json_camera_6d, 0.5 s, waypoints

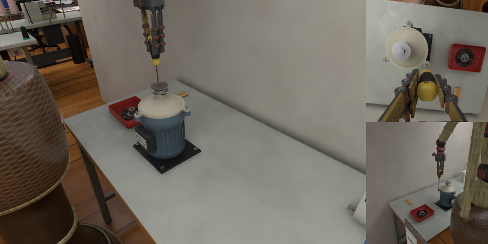R -97 -251 851, 5 83 55, -73 -35 58, 31. Base. Camera 623, -5 -83 -55
{"arm": {"position": [-0.097, -0.251, 0.851], "rotation": [-0.678, 0.432, -0.595, -0.734, -0.346, 0.585], "gripper": 0.031}, "base": [0.000, 0.000, 0.000]}

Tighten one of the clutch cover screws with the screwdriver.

{"arm": {"position": [-0.095, -0.261, 0.841], "rotation": [0.170, 0.536, -0.827, -0.984, 0.132, -0.117], "gripper": 0.000}, "base": [0.000, 0.000, 0.000]}
